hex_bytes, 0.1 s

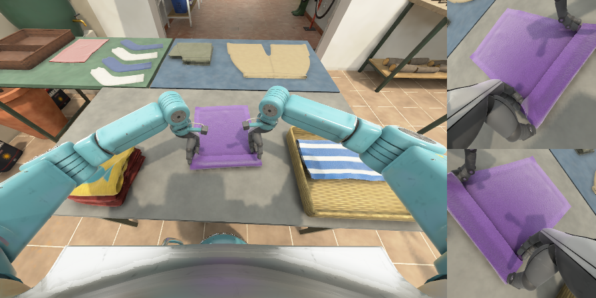R 127 489 313, 11 84 -53, -17 54 82, 42, tips 15 18 124, 21 75 125, 4 74 125. L -118 489 291, -7 84 -53, -11 -54 -84, 43, tips 15 -18 124, 21 -76 125, 4 -75 125. Base. Head 0 56. Camera 1330, 0 83 56, 100 0 0

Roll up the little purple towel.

8058087F87B57FD8019378008008008008008008008008007FF7F77F08488037FE938800800800800800800800800800800800800800800
